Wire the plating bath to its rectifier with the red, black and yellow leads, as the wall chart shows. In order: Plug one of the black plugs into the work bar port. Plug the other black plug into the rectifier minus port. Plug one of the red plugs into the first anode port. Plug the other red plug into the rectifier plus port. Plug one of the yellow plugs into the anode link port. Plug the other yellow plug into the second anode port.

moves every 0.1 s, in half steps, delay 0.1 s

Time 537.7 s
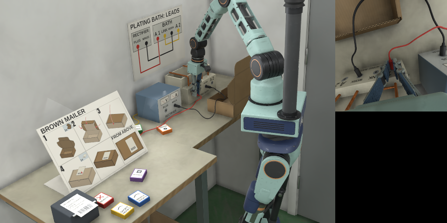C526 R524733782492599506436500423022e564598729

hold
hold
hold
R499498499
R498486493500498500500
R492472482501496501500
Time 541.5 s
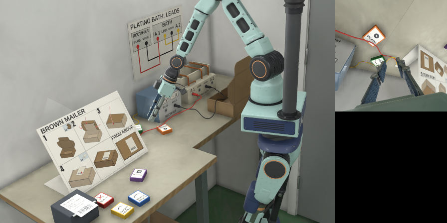C526 R466722697452587490519500402036e549588708

R452524469500464506500
R451526474497464506500
R450528481497464506500
R449532491497466506500
R447536495499468504500
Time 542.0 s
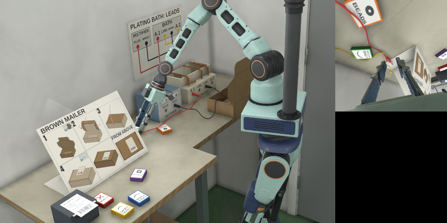C526 R454729692454585475548500412036e545602721

R458532502497478503500
R470522505497486503500
R485512505
R493506502501498501500
hold
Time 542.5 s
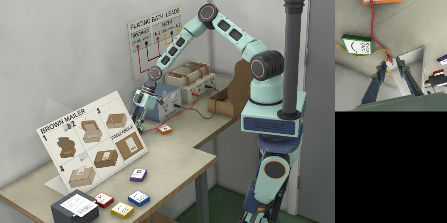C526 R445735692457584467561500421036e541619731

hold
hold
hold
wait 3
R491508498500494500491
R486518495500490500488
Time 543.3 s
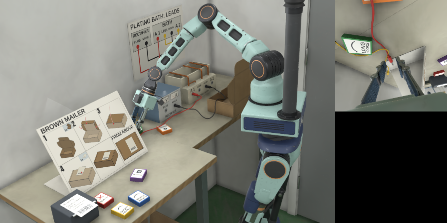C526 R444736692457584466562500422032e540620732

R484524494499492499500e491540513
R487522493500494500500e492532509
R491522498e490522502
R496520496e490516499
R497512497e494510500
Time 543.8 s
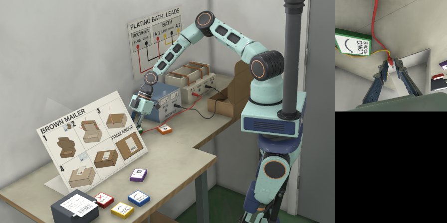C526 R441742690459584464566500425024e537628733

R499506499e497504500
Re499500499
hold
hold
R500500500500500500476
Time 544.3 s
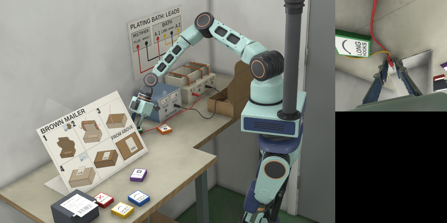C526 R441742690459584464566500425024e537629733

hold
hold
hold
hold
hold
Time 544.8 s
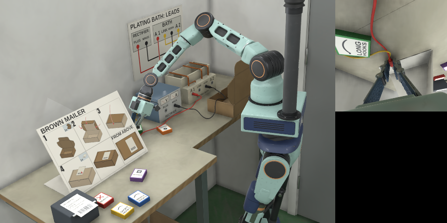C526 R441742690459584464566500425013e537629733

R500496500
R500482500
R501464501500502500500
R507452504500508500500
R513444507500514500500
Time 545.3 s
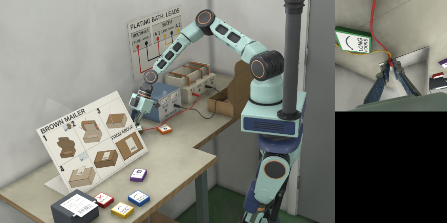C526 R442736691458584466564500423013e539623732

R517442508500524497500
R522442509500532497500
R524444509500534497500
R529448513500534497500
R533452517500536497500
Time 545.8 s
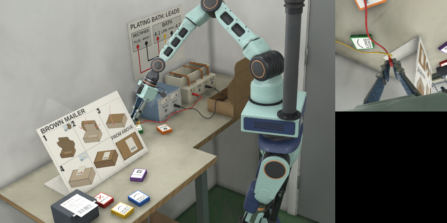C526 R448721694451585479540500408013e545600720

R540458518501536499500
R543470518501536499500
R542482517499536499500
R542492520499536499500
R548500525500536500500
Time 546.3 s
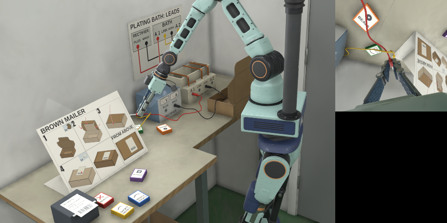C526 R460714699448585496506499400012e550584701

R558508529500536500500
R565514533500536500500
R566520534500536500500
R561524534503536500500
R558528537503536500500
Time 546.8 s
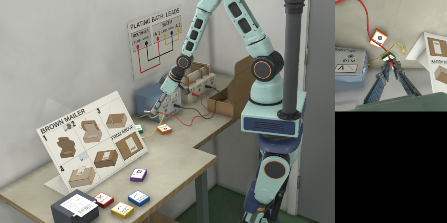C526 R476718707449585514472499404012e550579688

R560532542500536500500
R559538549500534500500
R556542554500530500500
R549542556501528499500
R542538555501526501500
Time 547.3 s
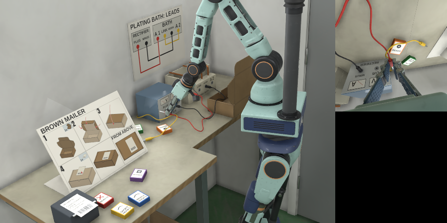C526 R492728720455584529445499417012e544583689

R531530543501520501500
R520520529500512500500
R509510517501506499500
R505504507
hold
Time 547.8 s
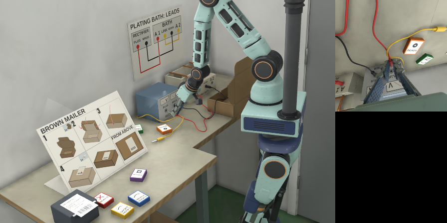C526 R497732727458584535437500423012e540587693

hold
hold
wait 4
R499500510496500496500
R499498518494498492500
R498498523493498490500
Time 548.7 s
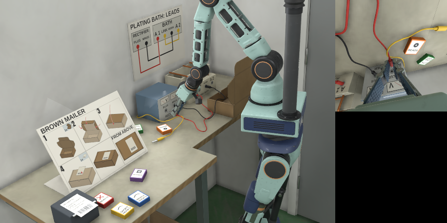C526 R496732729460586532437500422012e541587694

R496498519494498495500
R492498514497500497500
R491498513
R489500509
R489500509
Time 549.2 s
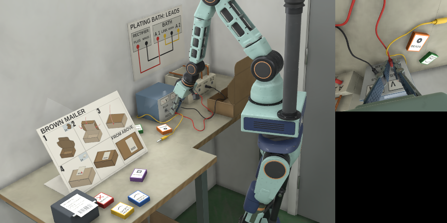C526 R494732733463588530437500422012e543587696

R489500509
R488498510
R488498510501500501500
R486498512
R482496513
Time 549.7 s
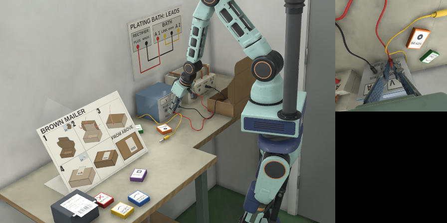C526 R492732735463588530437500422012e542587696

R481496515502500504500
R482496513
R481496515
R479494516
R478494518
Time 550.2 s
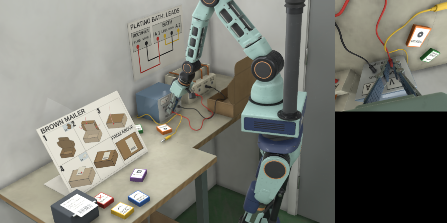C526 R491732736463588529437499422012e542588697

R477494519
R477494519
R478494518
R482494513504498504500
R489496509503498503500
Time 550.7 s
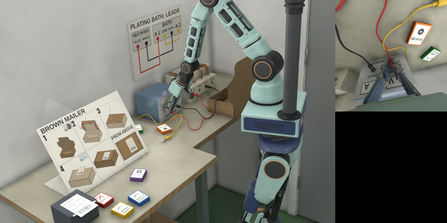C526 R489732737463588529437500422012e541589697

R494496503
R500498500501500501500
R503498497500500500500
R504498496
hold
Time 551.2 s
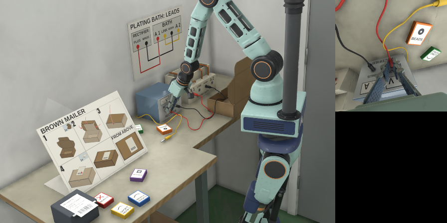C526 R489732737463588530437500422012e541588697

hold
R499498501
R492498506500500503500
R489498509
R488498510503500503500
R483498512
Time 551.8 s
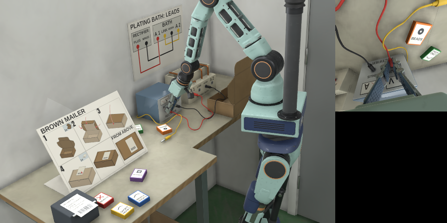C526 R489732737463588529437499422012e541589698

R482498513504500504500
hold
R482496513
R488498510502500504500
R490498507500500503500
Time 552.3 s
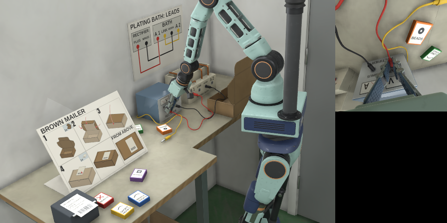C526 R489732738463588530437500423012e540589697

R496500504500498500500
R499500501
R500500500
R500500500500500500500
hold
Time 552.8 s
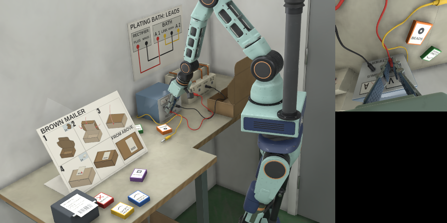C526 R489732738463588529437499422012e541589698

hold
R500500500500500500522
hold
hold
hold
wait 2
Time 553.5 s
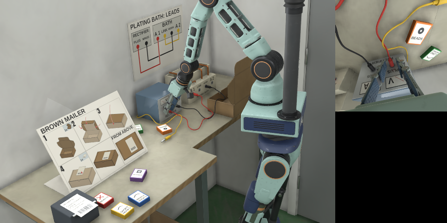C526 R489732738463588529437499422035e541589698

R503494497
R508478494500498500500
R515464489500490500500
R518454487499478499500
R518458478498470496500
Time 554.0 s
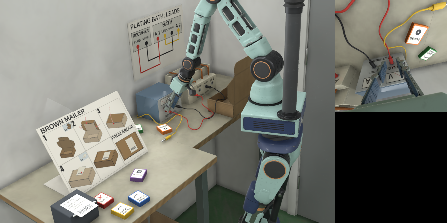C526 R492726735461588526443499418035e549583697

R514464470498464496500
R510478463498462496500
R506490467500464497500
R502500469500464497500
R500504467498462496500
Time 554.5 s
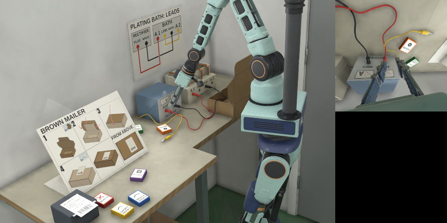C526 R494720727458590512474500404035e563580704

R500506467498464496500
R500508465498464496500
R498510460500464497500
R498510460500464497500
R498512458500464497500
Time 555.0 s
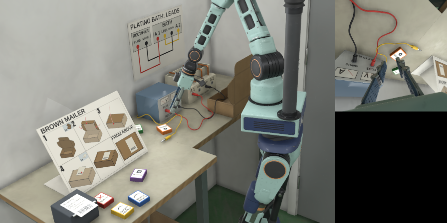C526 R494722716459591497508500400035e569584714

R497512459500464497500
R498514460500464497500
R499514463500464497500
R499514463500464497500
R497514465501464496500
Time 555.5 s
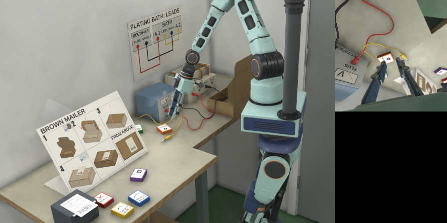C526 R493725706465592484541500409035e570590723

R496514466501464496500
R496518463503464497500
R496524463501466499500
R491534459501468499500
R492534468501474499500
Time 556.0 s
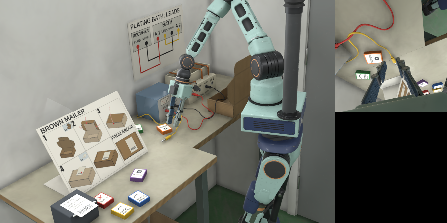C526 R492731696474593476569500427035e564598729

R492528479501482499500
R497518489501490499500
hold
R499502499500498500500
hold
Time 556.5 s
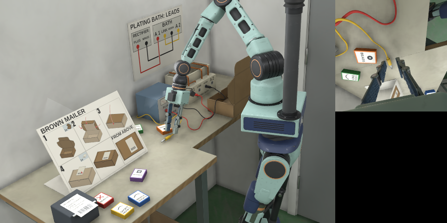C526 R490736693477594474575500434035e559602730

hold
hold
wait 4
R490506499500500500497
R482514499
R482520499500498500496
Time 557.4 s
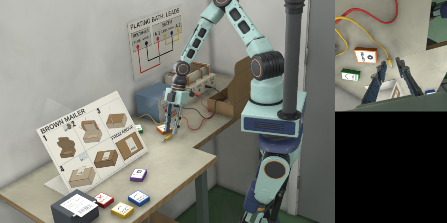C526 R489737693477594474575500434032e558602730

R489522498500500500497
R496522496
R496520496
R497514497
R499506499
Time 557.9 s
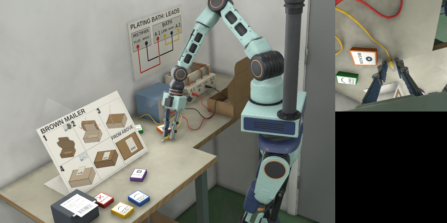C526 R487742692478594474575500434029e552607730

hold
R500502500501500501471
hold
R499502501500500500500
hold
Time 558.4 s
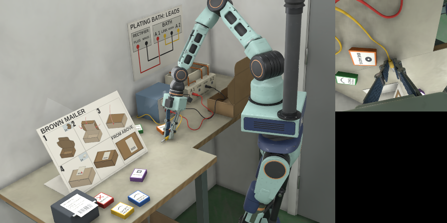C526 R487743692477594474576500435013e552606730

hold
hold
R500498500
R501482501500498500500
R504460504500494500500
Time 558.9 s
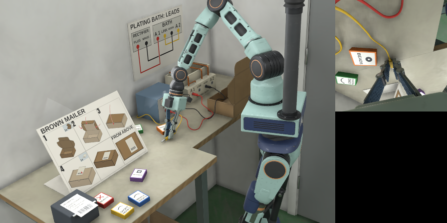C526 R487741692477594474576500435012e553606730

R512436514500486500500
R519422523500476500500
R530424533499466499500
R536434541499462499500
R539454549499462499500
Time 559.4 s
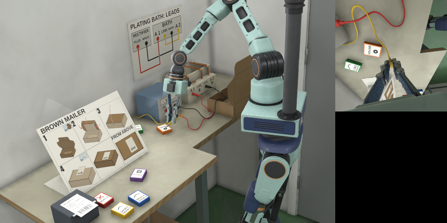C526 R492723699484594470589501455012e572603736

R543472553499462499500
R549488559499462499500
R555496567501462499500
R559502571501462499500
R560508574501462499500e543534524
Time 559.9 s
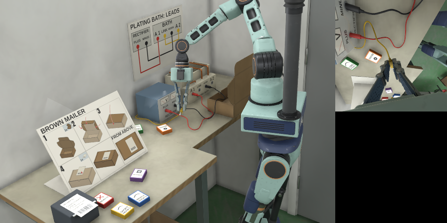C526 R506719716495594466599501488012e586610743

R554522566500470497500
R543538553500480497500
R528552537501488499500
R519560526503494500500
R515564519503496500500
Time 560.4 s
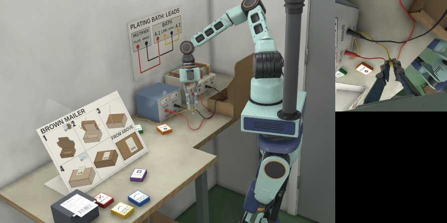C526 R516729728502594465600500506012e591619748

R513564515
R509554511501498501500
R506540508
R502520504
R501506501
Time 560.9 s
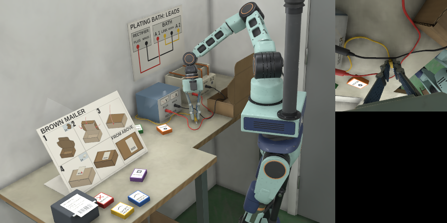C526 R519742731502594466600501508012e590626751

R500500500
hold
R499500501500500500515
hold
hold
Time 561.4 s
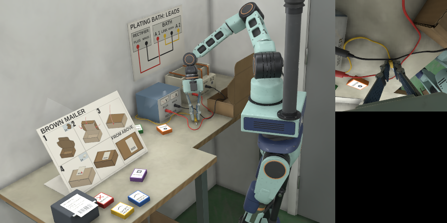C526 R519742731502594466600500508022e590626751

hold
R501496499
R500482500e507494498
R497464500503500500500e508478491
R494452500514504499500e503448479
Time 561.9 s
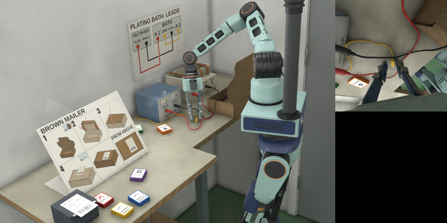C526 R518738731502594467600500508028e591624750

R489446498526510502500
R483448495531512502497
R479454494534512501500
R473466491535512500500
R468478490534512499500
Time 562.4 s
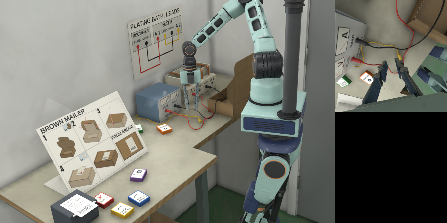C526 R514726730500600496600500497028e583601737

R466488487534512499500
R465494484534512499496
R462498482535512497500e413480450
R460500482534512496500
R458502480534512496500
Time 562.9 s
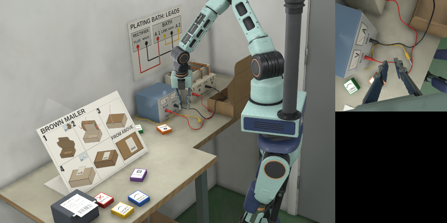C526 R504724726504596527599500486024e561593723

R457502479534512496500
R457504479535514494500
R457506479535514494497
R457510482534512493500
R460514487532512492500
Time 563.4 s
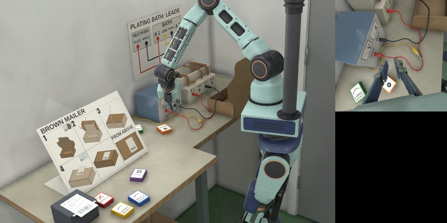C526 R493726722514582555597500475021e534602711

R465524497525510493500
R470534505518506495500e444562481
R481542521514504497500e460558496
R488546530510502498500
R494542530506500500500
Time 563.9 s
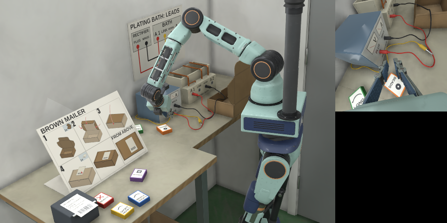C526 R486735725523570567595500469021e519618706

R498530520503500500500
R500516511
R500508506
hold
hold
